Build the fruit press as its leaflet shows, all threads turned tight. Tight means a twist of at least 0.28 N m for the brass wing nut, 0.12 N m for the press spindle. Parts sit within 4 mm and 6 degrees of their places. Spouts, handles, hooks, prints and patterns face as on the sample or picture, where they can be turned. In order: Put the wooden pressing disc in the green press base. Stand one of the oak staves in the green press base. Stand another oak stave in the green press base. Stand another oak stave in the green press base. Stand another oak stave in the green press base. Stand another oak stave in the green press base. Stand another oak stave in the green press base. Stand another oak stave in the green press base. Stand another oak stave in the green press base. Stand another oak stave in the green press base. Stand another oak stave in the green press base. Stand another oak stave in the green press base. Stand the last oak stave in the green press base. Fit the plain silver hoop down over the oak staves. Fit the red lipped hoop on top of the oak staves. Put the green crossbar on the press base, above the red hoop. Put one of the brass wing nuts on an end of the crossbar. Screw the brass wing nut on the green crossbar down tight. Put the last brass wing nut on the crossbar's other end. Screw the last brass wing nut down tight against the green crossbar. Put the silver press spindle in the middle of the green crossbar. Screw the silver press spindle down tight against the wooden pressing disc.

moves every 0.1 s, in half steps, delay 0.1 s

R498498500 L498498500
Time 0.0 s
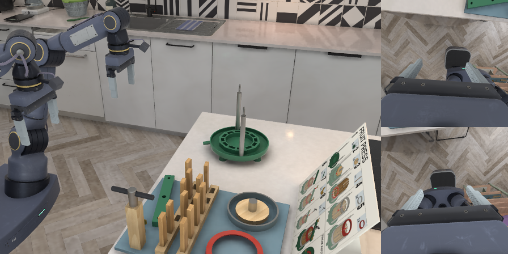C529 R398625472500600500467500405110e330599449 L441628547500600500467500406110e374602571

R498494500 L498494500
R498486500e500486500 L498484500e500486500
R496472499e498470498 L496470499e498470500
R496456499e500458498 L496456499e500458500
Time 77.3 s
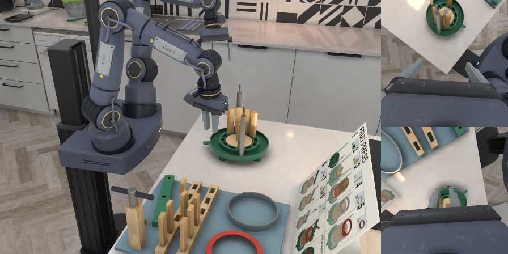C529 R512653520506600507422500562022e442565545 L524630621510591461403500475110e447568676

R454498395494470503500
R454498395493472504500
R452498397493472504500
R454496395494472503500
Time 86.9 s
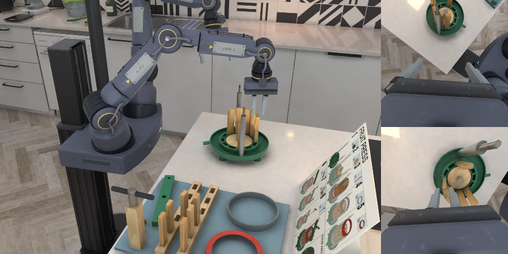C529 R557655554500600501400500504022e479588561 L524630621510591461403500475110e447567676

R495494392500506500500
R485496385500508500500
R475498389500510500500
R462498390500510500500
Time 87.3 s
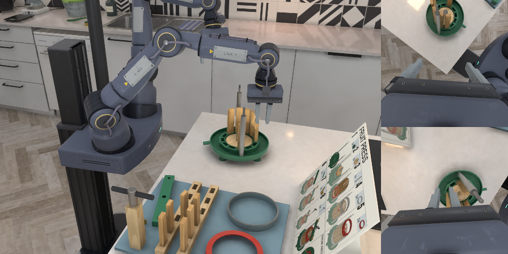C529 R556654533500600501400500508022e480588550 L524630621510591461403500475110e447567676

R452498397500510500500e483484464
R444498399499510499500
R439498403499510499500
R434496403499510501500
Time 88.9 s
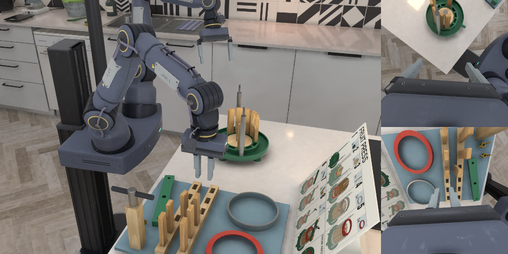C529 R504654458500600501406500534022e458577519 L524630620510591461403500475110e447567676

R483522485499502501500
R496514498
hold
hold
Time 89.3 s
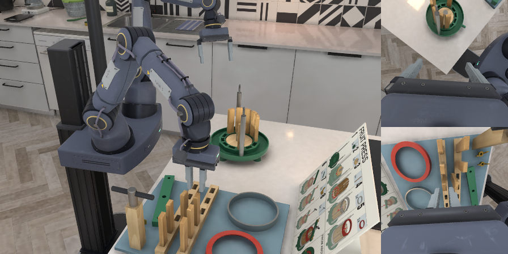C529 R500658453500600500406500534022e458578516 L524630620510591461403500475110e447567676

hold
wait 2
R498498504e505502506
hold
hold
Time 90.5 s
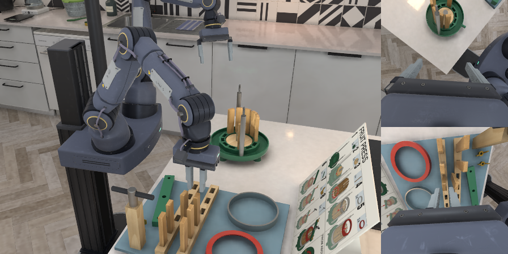C529 R500658453500600500406500535022e459579517 L524630620510591461403500475110e447568676

R500534500
R499532501
R496520501
R499510501
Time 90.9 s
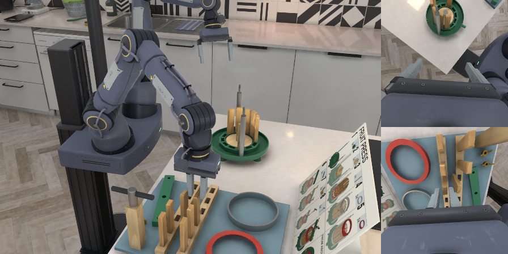C529 R500665453499600500406500535022e461580516 L524630620510591461403500475110e447568676

R499502501
hold
hold
R499500501500500500478
hold
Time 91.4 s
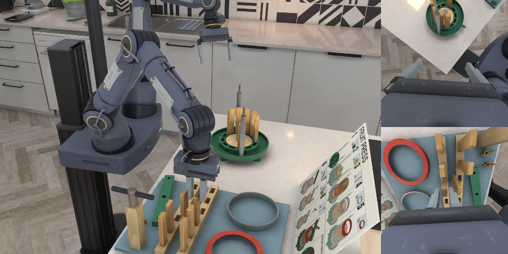C529 R500666453500600500406500535022e461580516 L524630620510591461403500475110e447568676

R499500501
hold
hold
hold
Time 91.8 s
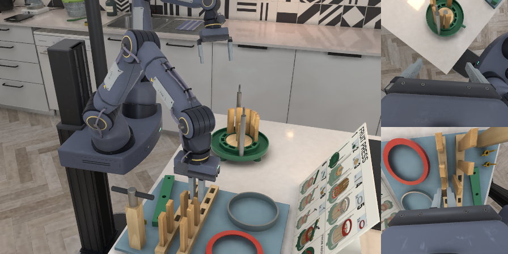C529 R500666453500600500406500535010e462580516 L524630620510591461403500475110e447568676

hold
R499494501
R499486501
R499476501
R498466504
R501460513
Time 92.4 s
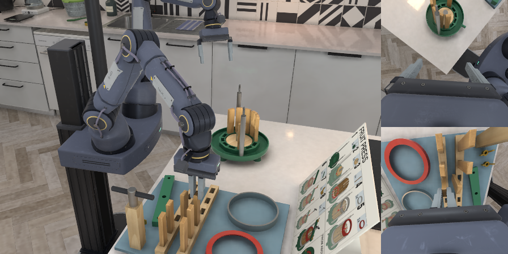C529 R500664453499600500406500535010e461580516 L524630620510591461403500475110e447568676

R505466537
R511476561
R517482588500502500500
R521486601500504500500
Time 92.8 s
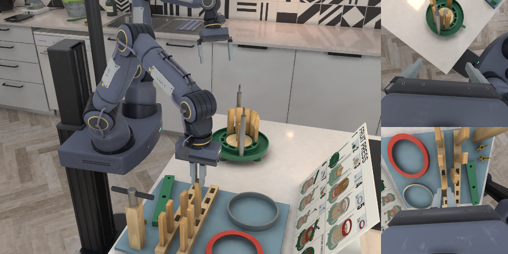C529 R502658460500600500406500535010e457576521 L524630620510591461403500475110e447568676

R524486610501506499500
R523488612501508499500
R523488612500508500500e480480552
R522488611500508500500e486484552
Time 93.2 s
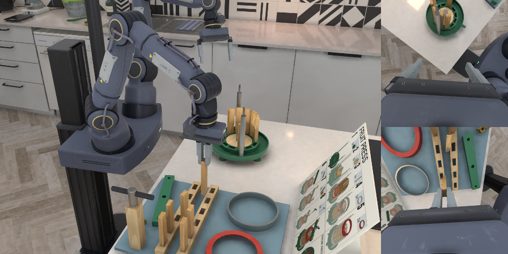C529 R507655482500600500408500538010e451570531 L524630620510591461403500475110e447568676

R522488611500508500500
R524488612500508500500
R522490608501506501500
R524490612501506501500
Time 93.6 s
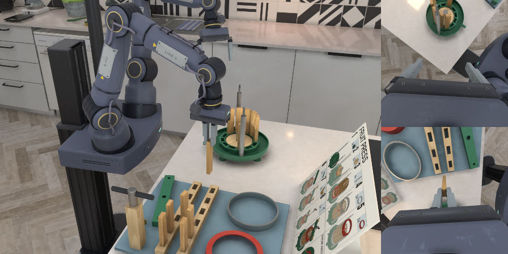C529 R512653504500600499410501544010e448567541 L524630621510591461403500475110e447567675

R522488611501508499500
R524488612501508499500
R521488610500506500500
R522488611500506500500
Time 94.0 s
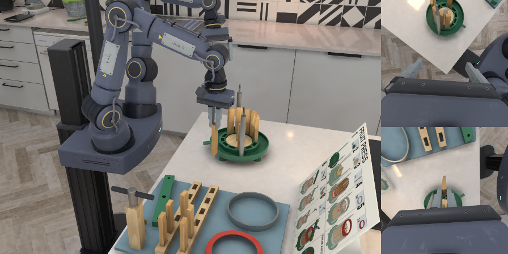C529 R517651527500600500412500548010e446566550 L524630621510591461403500475110e447567675

R522490605500508500500
R522492603501508499500
R523498594
R524506584501502499500
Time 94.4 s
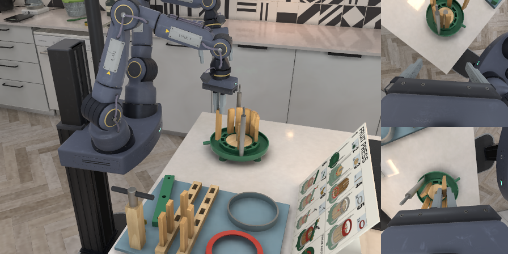C529 R522649549500600499415500553010e448568560 L524630621510591461403500475110e447567676

R523514569
R521520554
R517520539
R512516522
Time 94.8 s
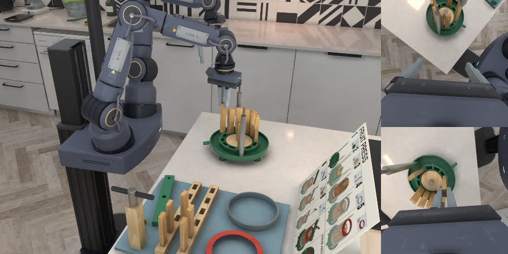C529 R527652565500600499415500553010e452571568 L524630621510591461403500475110e447567676

R505508509
hold
hold
hold
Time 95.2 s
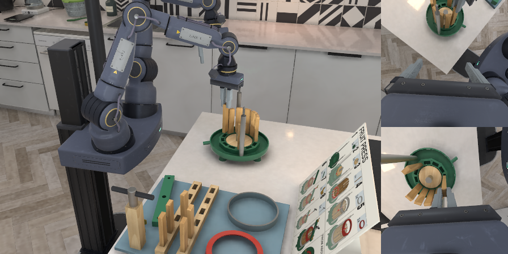C529 R529654568500600500415500553010e454572570 L524630621510591461403500475110e447567676

hold
hold
R496498496
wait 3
R497504500
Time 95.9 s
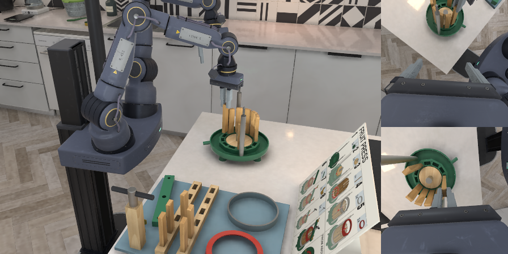C529 R529654567500600500415500553010e454572570 L524630621510591461403500475110e447567676

R497512500
R496520498
R497522497
R497524497
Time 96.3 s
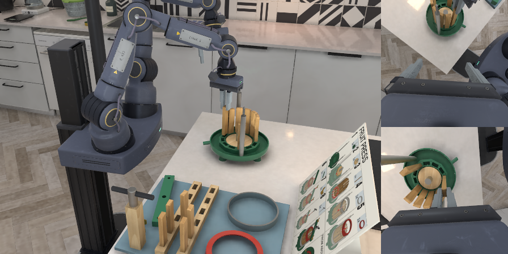C529 R529657567500600500415500553010e454573570 L524630621510591461403500475110e447567676

R497524497e510508513
R496520498e508508512
R497512500
R497506500
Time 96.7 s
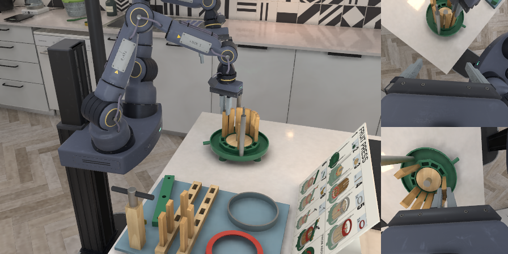C529 R529662567500600500415500553010e456574572 L524630621510591461403500475110e447567676

hold
hold
R497500497500500500512
R497498497
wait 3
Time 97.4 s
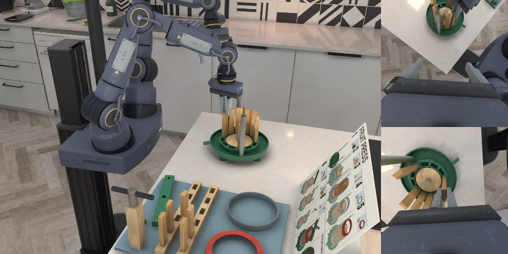C529 R529662567500600500415500553018e456574572 L524630621510591461403500475110e447568676

hold
R497498500
R497496500
R497488500
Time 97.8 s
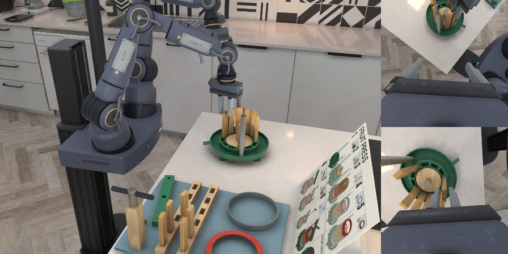C529 R529662567500600500415500553022e456574572 L524630621510591461403500475110e447567676

R497478497
R496468490
R491464478
R482472451
